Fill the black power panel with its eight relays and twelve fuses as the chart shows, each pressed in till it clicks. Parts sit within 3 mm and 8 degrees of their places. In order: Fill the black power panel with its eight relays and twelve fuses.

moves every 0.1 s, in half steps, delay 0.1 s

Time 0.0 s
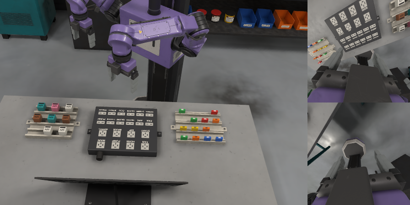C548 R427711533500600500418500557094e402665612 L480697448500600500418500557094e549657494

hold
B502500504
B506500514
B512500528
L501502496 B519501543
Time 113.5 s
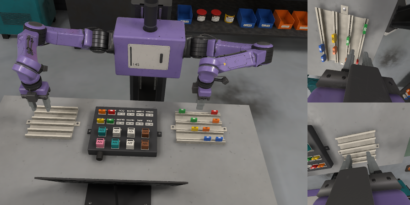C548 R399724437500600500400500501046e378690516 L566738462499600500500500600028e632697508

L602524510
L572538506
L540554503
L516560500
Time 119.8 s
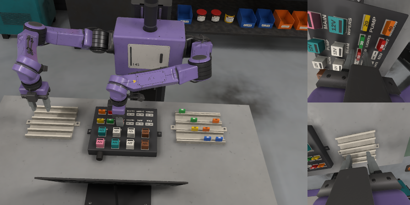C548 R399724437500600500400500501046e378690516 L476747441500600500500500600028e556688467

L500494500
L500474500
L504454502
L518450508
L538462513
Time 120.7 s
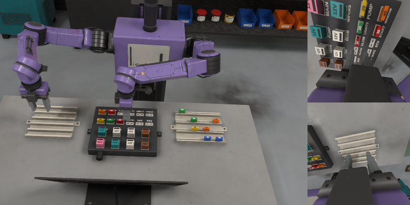C548 R399724437500600500400500501046e378690516 L486738444500600500500500600028e566682469

L617500540e619494525
L617500540e617500532
L617500540e613504540
L617500540e611508548
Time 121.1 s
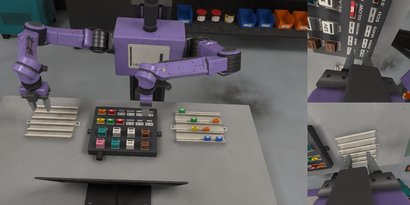C548 R399724437500600500400500501046e378690516 L506738451499600499501501600028e587681473

L617500539e609512556
L617500539e605518562
L615504538e603524568
L609510536e594530570
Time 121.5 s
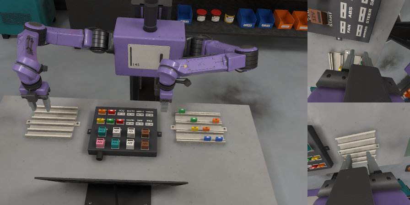C548 R399724437500600500400500501046e378690516 L526738457499600500501500600028e606684482

L595518532e579534564
L577530526
L548546515
L522560508
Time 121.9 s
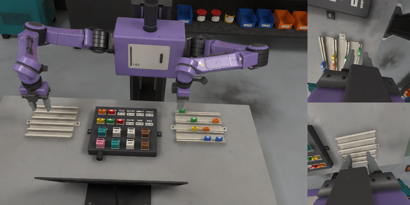C548 R399724437500600500400500501046e378690516 L543741463499600500501500600028e621689493

L506558502
L500546500
L500526500
hold
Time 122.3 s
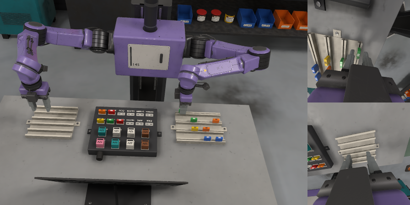C548 R399724437500600500400500501046e378690516 L545750464500600500501500600028e624694494

hold
hold
L500500500500500500472
hold
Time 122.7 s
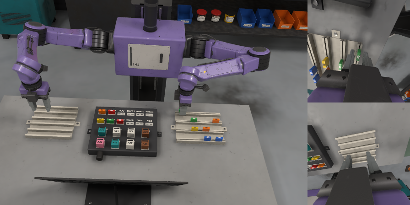C548 R399724437500600500400500501046e378690516 L545752464500600500501500600028e624694494

hold
hold
L500496500
L500476500
L500452500
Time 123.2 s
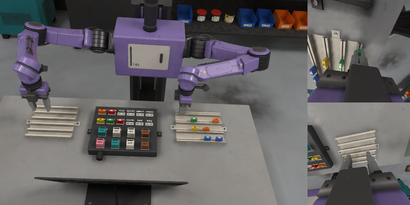C548 R399724437500600500400500501046e378690516 L545752464500600500501500600008e624694494

L494432500e494476502
L484426498
L456434493
L426448488
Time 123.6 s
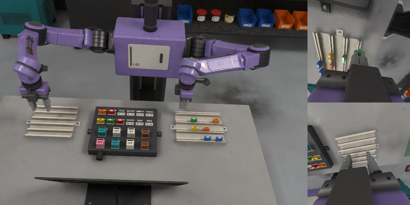C548 R399724437500600500400500501046e378690516 L545742464500600500500500600008e623690494

L398468486
L382484485e403460432
L376496483e395472432
L374500483e391480438
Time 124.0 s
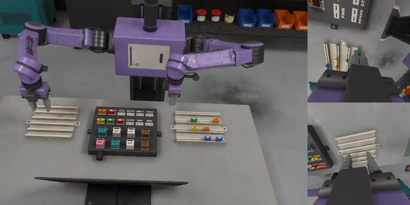C548 R399724437500600500400500501046e378690516 L530735461501600501500499600008e609681485

L374502483e387484448
L374502483e383488457
L372502483e381494463
L374500483e381498471
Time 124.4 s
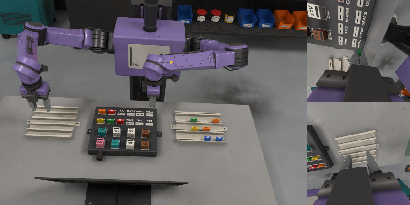C548 R399724437500600500400500501046e378690516 L508735458501600501500499600008e589678476

L376504483e384504478
L384508482e388508486
L402518486e406516490
L424528490
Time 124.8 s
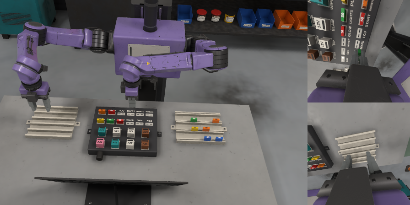C548 R399724437500600500400500501046e378690516 L486735456501600501501499600008e568678471

L456534493
L480534494
L496524496
hold
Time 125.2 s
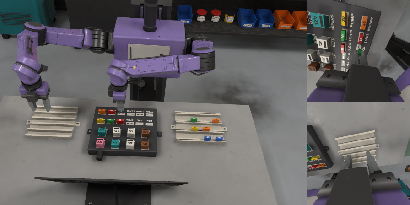C548 R399724437500600500400500501046e378690516 L476740454501600500501500600008e558681470

hold
hold
L502506500
L502512500
L502522500
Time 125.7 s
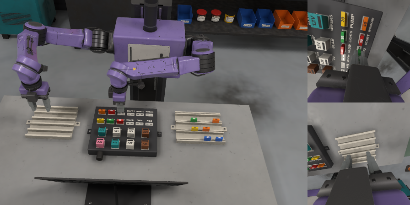C548 R399724437500600500400500501046e378690516 L476742454500600500501500600008e558682470

L500530500
L500532502
L500534500e502518492
L500528500e502518492
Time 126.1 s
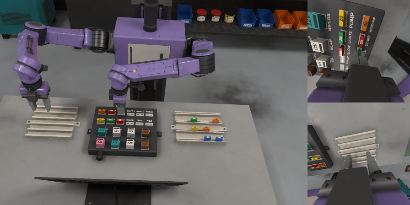C548 R399724437500600500400500501046e378690516 L476745454500600500500500600008e558683469

L500522500
L500508500
L500500500
L500498500
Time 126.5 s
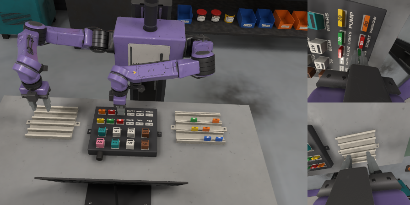C548 R399724437500600500400500501046e378690516 L476747454500600500500500600008e559684469

hold
hold
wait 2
L500498500500500500520
hold
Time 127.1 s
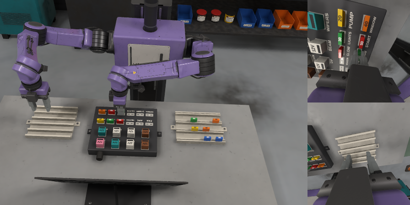C548 R399724437500600500400500501046e378690516 L476747454500600500501500600008e558684469

hold
hold
L500488500
L500464500
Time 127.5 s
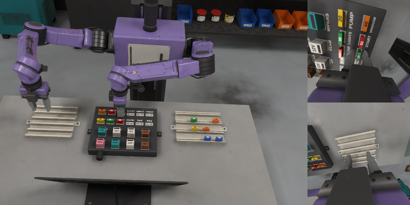C548 R399724437500600500400500501046e378690516 L476746454500600500501500600028e558684469

L512450500
L532456499e532480507
L562472499e562490503
L594488498500500500500e592496502
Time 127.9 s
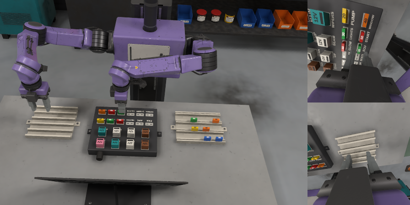C548 R399724437500600500400500501046e378690516 L479739454500600500501500600028e560680470

L618496495e614498508
L632500495e626502515
L636500495e627506525
L638500497e627514533
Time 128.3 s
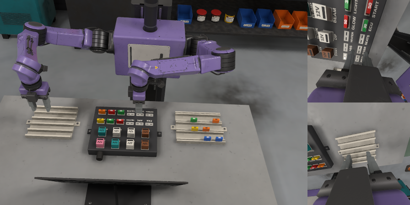C548 R399724437500600500400500501046e378690516 L499738453499600500500500600028e578680471

L638500497e623518541
L640500497e619524549
L640500495e613526560
L640502495e607530566
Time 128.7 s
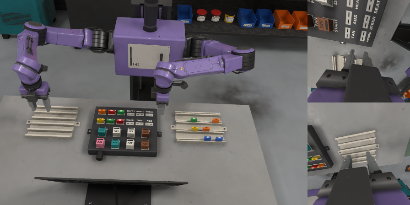C548 R399724437500600500400500501046e378690516 L523738452499600500501500600028e600683478

L638502495e598534570
L634506497e590540572
L622514497
L602524498
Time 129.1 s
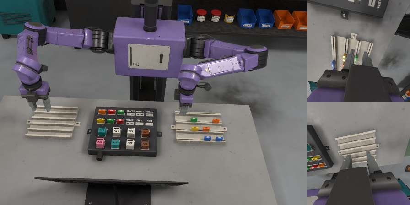C548 R399724437500600500400500501046e378690516 L546739452499600500500500600028e618689490

L574538496
L540554497
L516558500
L502552500
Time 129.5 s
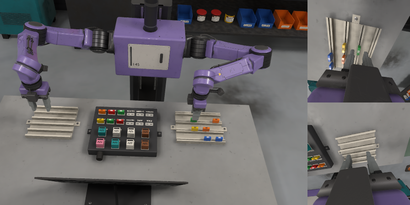C548 R399724437500600500400500501046e378690516 L558746451500600500501500600028e627695498

L500536500
hold
hold
L500502502
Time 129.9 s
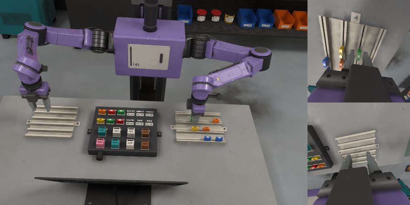C548 R399724437500600500400500501046e378690516 L558751451500600500501500600028e627698498

hold
hold
L500500500500500500472
hold
hold
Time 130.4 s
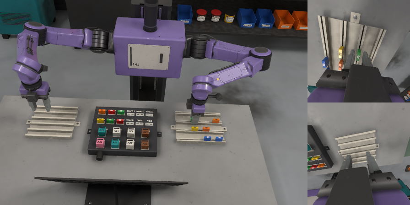C548 R399724437500600500400500501046e378690516 L558752451500600500500500600011e628698498

hold
L500486500
L500464500
L498442500
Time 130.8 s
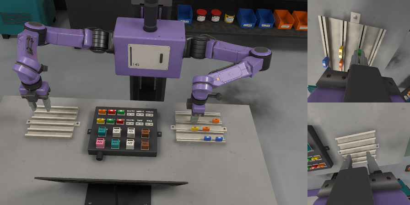C548 R399724437500600500400500501046e378690516 L558751451500600500501500600008e627698498

L492428498e490474496
L472428497e478468480
L440436491
L408456486
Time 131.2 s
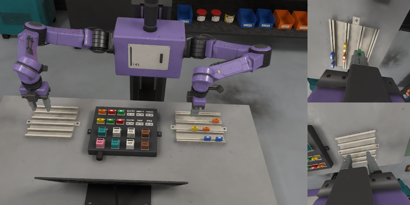C548 R399724437500600500400500501046e378690516 L555739451500600500500500600008e626694497

L384476482
L374492483e410466426
L370498483e404474428
L370502483e399480434
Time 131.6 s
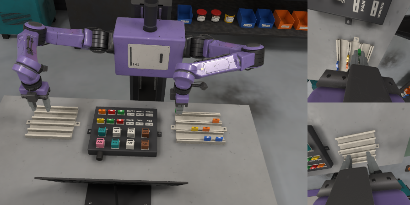C548 R399724437500600500400500501046e378690516 L536734448501600501500499600008e613685486

L370502481e393482442
L370502481e389486450
L370500481e385490456
L372502483e383494464
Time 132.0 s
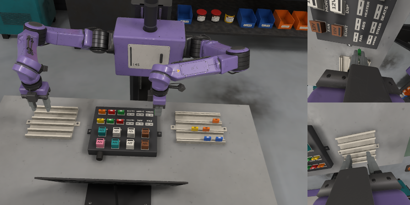C548 R399724437500600500400500501046e378690516 L514735445501600501501499600008e594681476

L376504483e385502470
L390512484
L410524486
L438534489
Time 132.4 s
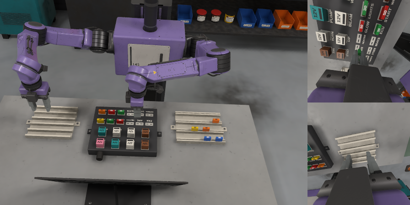C548 R399724437500600500400500501046e378690516 L493735442501600501501499600008e573681470

L468536493
L490530496
hold
hold
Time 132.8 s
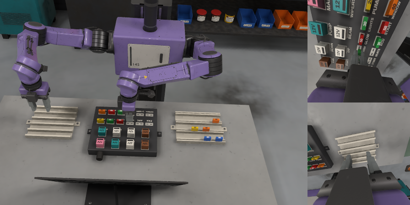C548 R399724437500600500400500501046e378690516 L487741441500600500501500600008e566683469

hold
L500500500
hold
L500504500
L502508500
L502516500
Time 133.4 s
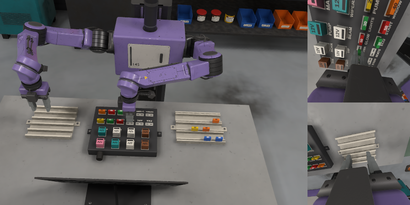C548 R399724437500600500400500501046e378690516 L487742441500600500500500600008e566684468

L502526500e504518494
L502532500
L500532500
L500528500
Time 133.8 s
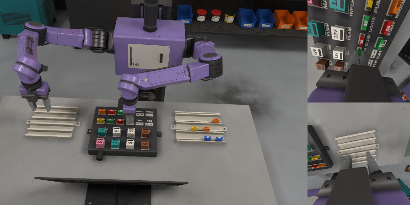C548 R399724437500600500400500501046e378690516 L487745441500600500500500600008e566686468

L500524500
L500514500
L500502500
L500496500
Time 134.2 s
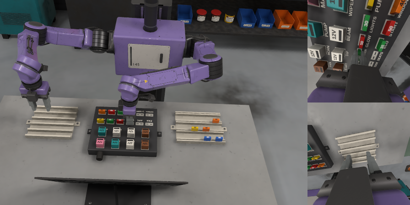C548 R399724437500600500400500501046e378690516 L487747441500600500500500600008e567687467

hold
hold
hold
L500496500500500500520
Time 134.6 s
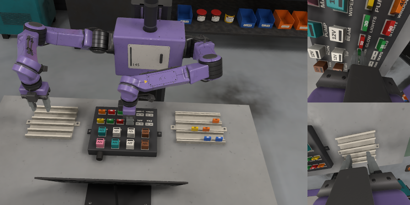C548 R399724437500600500400500501046e378690516 L487747441500600500501500600008e566686467

hold
hold
hold
L502496500
L502476500
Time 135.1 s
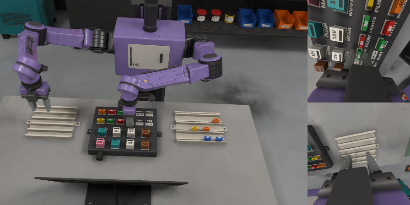C548 R399724437500600500400500501046e378690516 L487746441500600500501500600028e566686468

L504456500e506482508
L520452502e520482508
L544464499
L580482498
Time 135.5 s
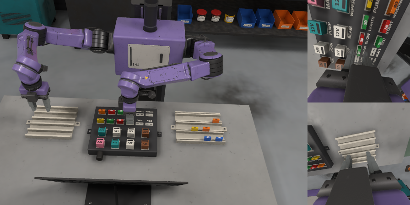C548 R399724437500600500400500501046e378690516 L488741441500600500500500600028e567684468

L610492496500500500500e600496516
L630498497e618506521
L638500497e623512529
L640500497e621516539
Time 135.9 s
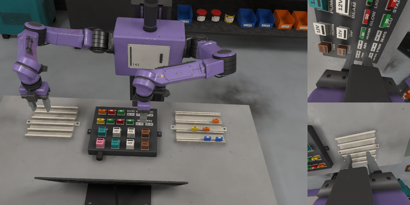C548 R399724437500600500400500501046e378690516 L504738440500600500500500600028e583683471

L642500497e615518548
L642500497e609522554
L642500497e601526558
L642502497
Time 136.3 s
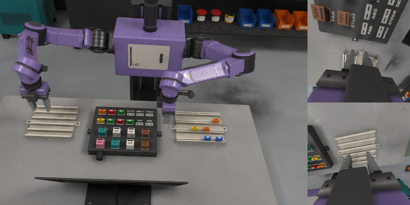C548 R399724437500600500400500501046e378690516 L528738440499600500500500600028e603686478

L642502497
L638504497
L632508497e569538567
L614518498
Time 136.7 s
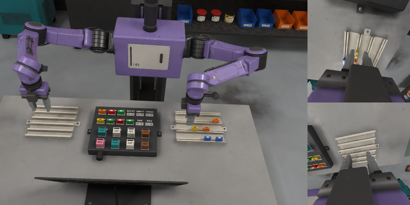C548 R399724437500600500400500501046e378690516 L553738439499600500500500600028e619691490

L592530496
L558546497
L528558499
L506556500
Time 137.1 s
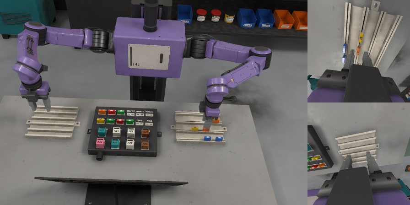C548 R399724437500600500400500501046e378690516 L570743438499600500500500600028e628697498

L500546500
L500528500
hold
hold
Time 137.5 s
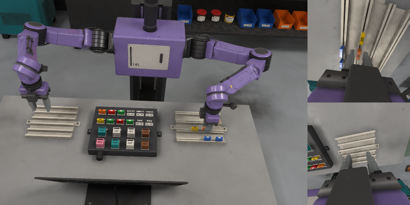C548 R399724437500600500400500501046e378690516 L570751438500600500500500600028e628700499

hold
L500498500500500500472
hold
L500500500
